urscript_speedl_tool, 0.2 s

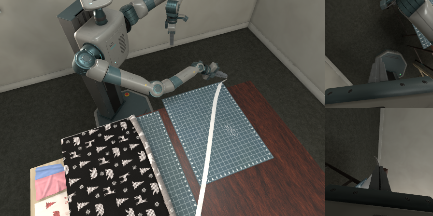R 431 1150 1046, 85 50 15, 49 -87 9, 2. L 42 944 1166, 0 100 0, -9 0 -100, 0. Camera 1177, -2 83 56, 100 2 0

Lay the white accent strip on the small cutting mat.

speedl(in_tool([0.000, 0.000, 0.000, 0.00, 0.00, 0.00]), a=5) # right
rq_move(255) # right
speedl(in_tool([-0.002, 0.004, 0.000, 0.00, 0.00, 0.00]), a=5) # left
rq_move(254) # left
